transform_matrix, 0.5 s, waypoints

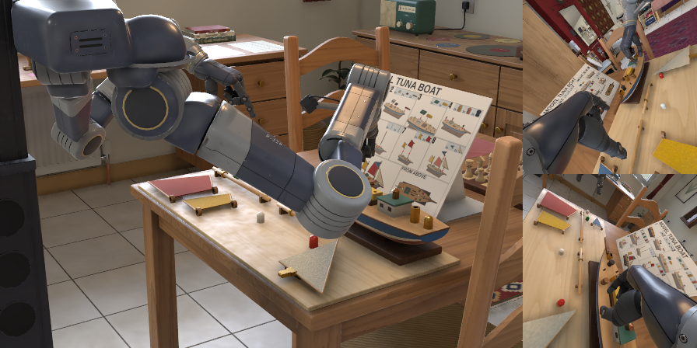R 542 -89 155, 0 0 -100, 51 86 0, 14, tips 15 26 125, 15 68 125, 6 43 74, -10 41 66, -21 40 60. L 482 264 210, 16 -19 -97, -64 73 -25, 55, tips 15 1 126, 15 -94 126, 6 -43 73, -10 -40 65, -21 -39 59. Base. Camera -359 -1230 651, 50 81 -32, 85 -52 -1
right matrix: -0.861 0.508 0.005 0.542 0.508 0.861 0.000 -0.089 -0.004 0.003 -1.000 0.155; gripper: 0.014; thumb: 0.015 0.026 0.125; index: 0.015 0.068 0.125; middle: 0.006 0.043 0.074; ring: -0.010 0.041 0.066; little: -0.021 0.040 0.060
left matrix: -0.755 -0.635 0.160 0.482 -0.655 0.731 -0.190 0.264 0.003 -0.249 -0.969 0.210; gripper: 0.055; thumb: 0.015 0.001 0.126; index: 0.015 -0.094 0.126; middle: 0.006 -0.043 0.073; ring: -0.010 -0.040 0.065; little: -0.021 -0.039 0.059
base: 0.000 0.000 0.000

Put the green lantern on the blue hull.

right matrix: -0.862 0.506 -0.001 0.500 0.506 0.862 -0.002 -0.162 0.000 -0.002 -1.000 0.165; thumb: 0.015 0.027 0.125; index: 0.015 0.067 0.125; little: -0.022 0.039 0.059
left matrix: -0.742 -0.659 0.120 0.501 -0.670 0.729 -0.142 0.294 0.006 -0.186 -0.983 0.177; gripper: 0.047; thumb: 0.015 -0.006 0.125; index: 0.015 -0.090 0.125; middle: 0.006 -0.044 0.074; ring: -0.010 -0.040 0.066; little: -0.021 -0.038 0.059
